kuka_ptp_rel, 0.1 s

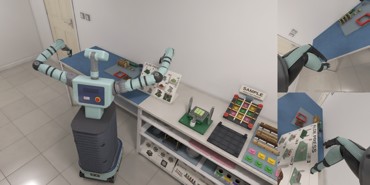R joints 80 104 -44 67 153 -103 -5, 495 -535 308, -1 -1 -100, 87 50 -1, 79, tips 13 -7 104, 21 86 106, 5 85 106. L joints 102 115 -60 112 131 -90 48, 455 402 312, 0 0 -100, -100 9 0, 1, tips 13 -29 104, 13 -49 105, 6 -37 62. Torso joints 158. Base. Camera -1199 -567 1240, 79 12 -61, 17 -99 3

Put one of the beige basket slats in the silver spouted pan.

R: PTP_REL {A1 0.45, A2 -0.56, A3 0.09, A4 0.08, A5 -0.64, A6 -0.24, A7 0.68}
R: GRIP(78.7)
L: PTP_REL {A1 -0.27, A2 -0.18, A3 -0.41, A4 -0.61, A5 -0.19, A6 0.50, A7 -0.74}
L: GRIP(1.0)
SET_base({forward 4.1, left 2.4, turn_left 0.98})
